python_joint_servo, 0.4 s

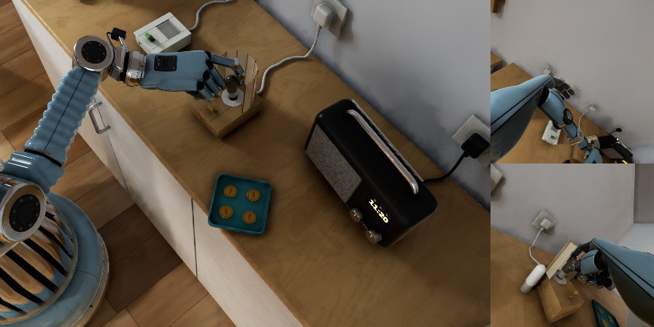R joints 13 14 -27 96 127 74 -103, 554 -235 80, 33 -26 -91, 70 -58 42, 0, tips 22 102 116, 26 130 131, 6 62 70, -9 58 63, -21 58 57. L joints 20 18 14 131 51 -83 83, 506 116 351, 10 -98 -17, -92 -16 36, 108, tips 16 -23 126, 25 -155 127, 7 -155 127, -11 -156 122, -28 -156 103. Torso joints 446. Camera 182 -656 868, 34 29 -89, 75 -65 7
right.servo_j([0.227, 0.239, -0.464, 1.669, 2.215, 1.289, -1.798])
right.gripper.move(0.000)
right.move_thumb(0.022, 0.102, 0.116)
right.move_index(0.026, 0.130, 0.131)
right.move_middle(0.006, 0.062, 0.070)
right.move_ring(-0.009, 0.058, 0.063)
right.move_little(-0.021, 0.058, 0.057)
left.servo_j([0.345, 0.316, 0.251, 2.279, 0.886, -1.456, 1.453])
left.gripper.move(0.108)
left.move_thumb(0.016, -0.023, 0.126)
left.move_index(0.025, -0.155, 0.127)
left.move_middle(0.007, -0.155, 0.127)
left.move_ring(-0.011, -0.156, 0.122)
left.move_little(-0.028, -0.156, 0.103)
torso.move(0.446)

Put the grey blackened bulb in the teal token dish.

right.servo_j([0.123, 0.289, -0.463, 1.881, 2.236, 1.342, -1.882])
right.move_thumb(0.021, 0.106, 0.113)
right.move_index(0.025, 0.117, 0.131)
right.move_middle(0.006, 0.062, 0.069)
right.move_little(-0.020, 0.058, 0.057)
left.servo_j([0.346, 0.316, 0.250, 2.279, 0.884, -1.456, 1.454])
